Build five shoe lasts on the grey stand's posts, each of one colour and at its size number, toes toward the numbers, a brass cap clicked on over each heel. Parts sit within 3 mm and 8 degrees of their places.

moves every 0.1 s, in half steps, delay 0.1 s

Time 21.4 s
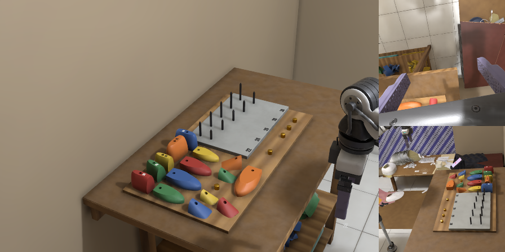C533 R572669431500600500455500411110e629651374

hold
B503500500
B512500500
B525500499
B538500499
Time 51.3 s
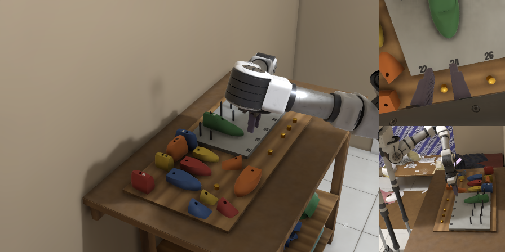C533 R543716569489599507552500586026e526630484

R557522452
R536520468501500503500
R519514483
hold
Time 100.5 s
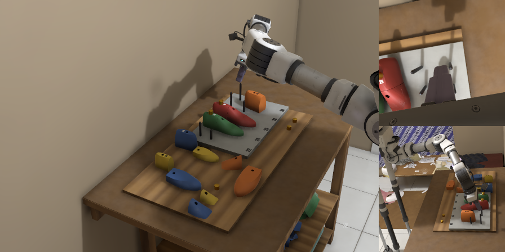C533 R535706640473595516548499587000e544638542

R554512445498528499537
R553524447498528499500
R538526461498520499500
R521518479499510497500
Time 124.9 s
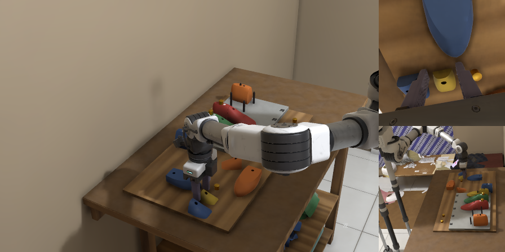C533 R498730509500600500552500586044e539639436

hold
hold
R500500500500500500478
hold
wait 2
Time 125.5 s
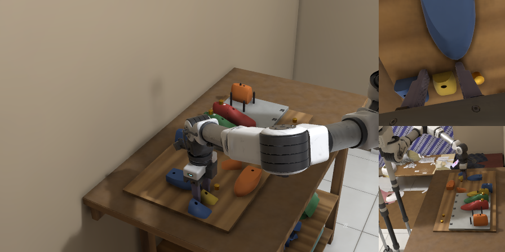C533 R498732509500600500552500586044e539640436

hold
hold
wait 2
R500480500
R501460503
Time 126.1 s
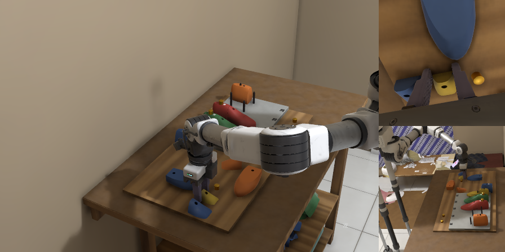C533 R498732509500600500552500586033e539640436

R502448505
R502448517
R504458546
R508470576
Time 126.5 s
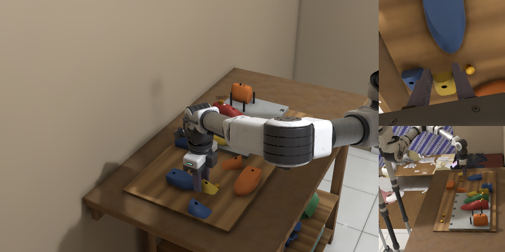C533 R498722510500600500552500586033e540635436

R509480594
R509484599
R510486602
R510488602
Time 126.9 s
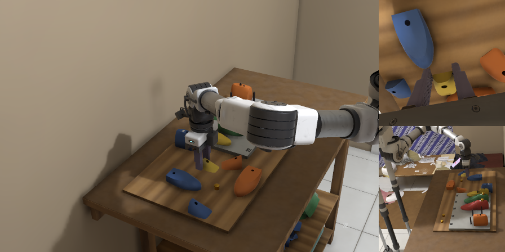C533 R499717529500600500552500586033e533633450

R510490602
R510492602
R510494602
R510496602
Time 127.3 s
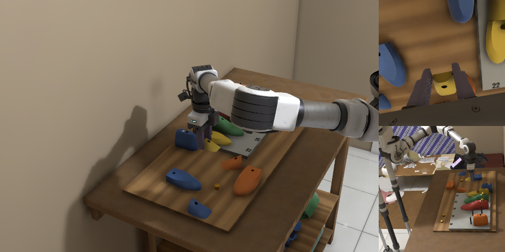C533 R501714552500600500552500586033e527634468

R511498600
R509500594
R507504573
R505506549
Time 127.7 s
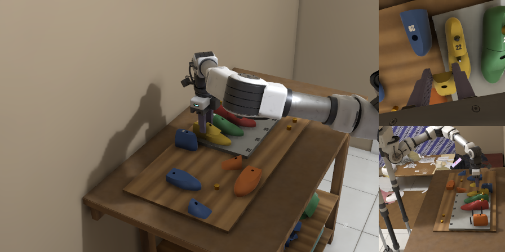C533 R503714573501600500552500586033e524637488

R502504524
R501502507
hold
hold
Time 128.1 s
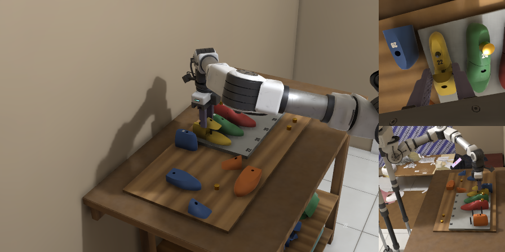C533 R504715580500600500552500586033e524638494

R500508500
R500516500
R500520500
R498518499
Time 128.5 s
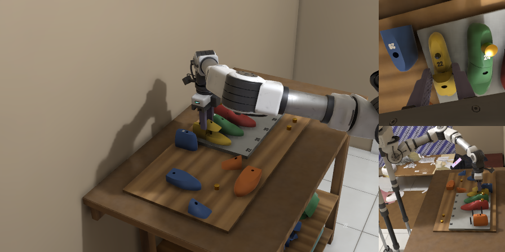C533 R504717580500600500552500586033e524639494

R499518502
R499518502
R500518500
R500516500
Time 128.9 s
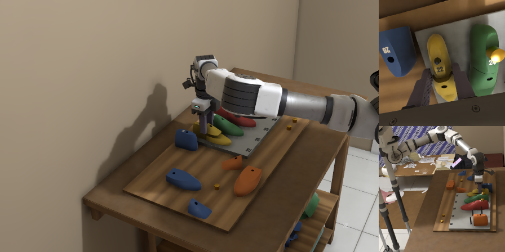C533 R503721580500600500552500586033e524641495

R500512500
R500508500
hold
hold
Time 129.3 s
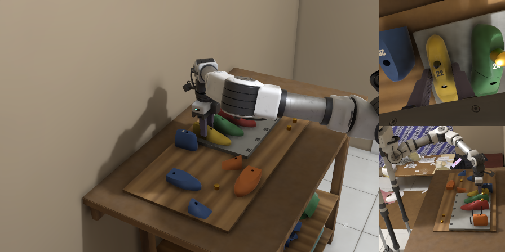C533 R504723580500600500552500586033e524643495

R500502500500500500514
R500502500500500500510
hold
hold
hold
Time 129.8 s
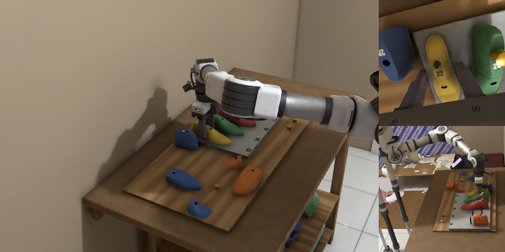C533 R504723580500600500552500586043e524643495

hold
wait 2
R500478500
R501458498500500500483
R502452488
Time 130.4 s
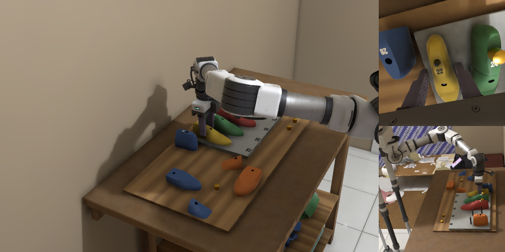C533 R503720580500600500552500586043e524642495

R502458471501500503500
R503474442503500504500
R507488414504500505500e504480406
R508498399503500506500
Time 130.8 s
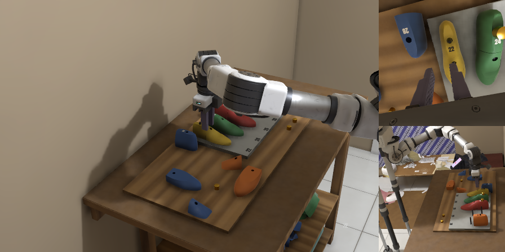C533 R504713571498600502552500586026e524636487

R507504396503500506500
R507508396503500506500
R507510396503500506500
R507512396504500505500
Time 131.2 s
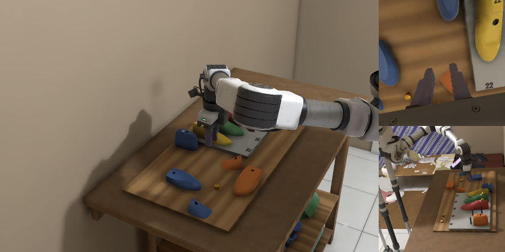C533 R506714548492600505552500586026e528631464

R507514396504500505500
R508516399503500506500
R507518405503500506500
R504518427503500504500
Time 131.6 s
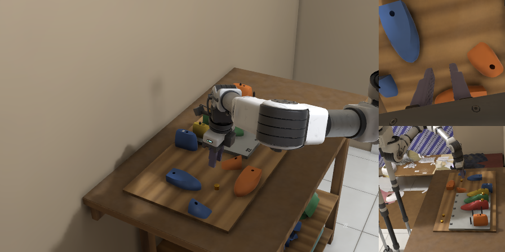C533 R508717526487599508552500586026e538629442

R504518452501500503500
R502512476
hold
hold
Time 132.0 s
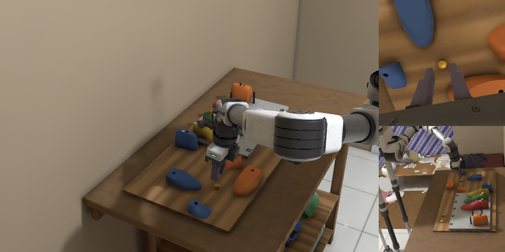C533 R509720517485599509552500586026e544630433

hold
R500512500
R500524500
R497536501
R497542501
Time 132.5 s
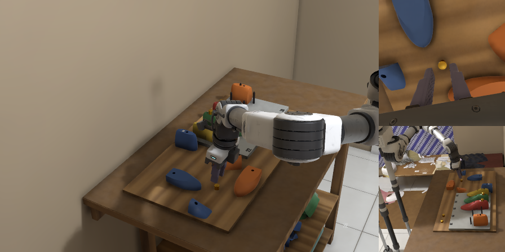C533 R509723517485599509552500586026e544631433

R500536500
R502524501
R502512501
R500504500
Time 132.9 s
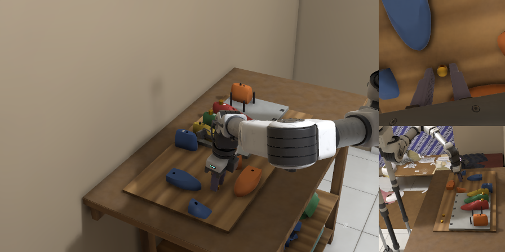C533 R509730517485599509552500586026e541635434

hold
R500500500500500500481
hold
hold
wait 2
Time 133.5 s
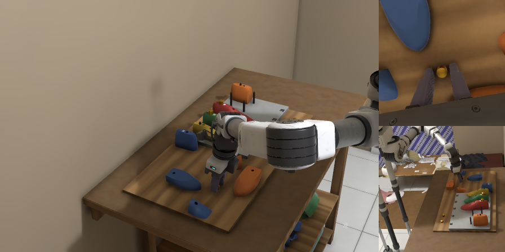C533 R509731517485599509552500586020e541636434

hold
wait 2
R499484511
R497466526
R492460555
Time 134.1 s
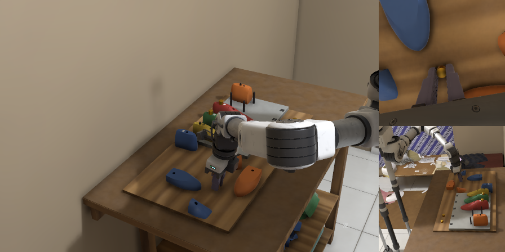C533 R509729518485599509552500586015e541635434

R487462584
R484464603
R483466608
R483470608
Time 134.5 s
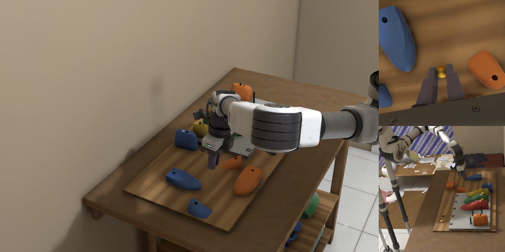C533 R506721534486599508552500586015e534633447

R483472608
R482474609
R482476609
R485478609
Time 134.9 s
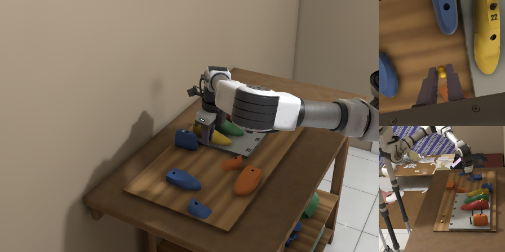C533 R502715558486599508552500586015e527633468

R485482604
R488492583
R491500557
R493500528
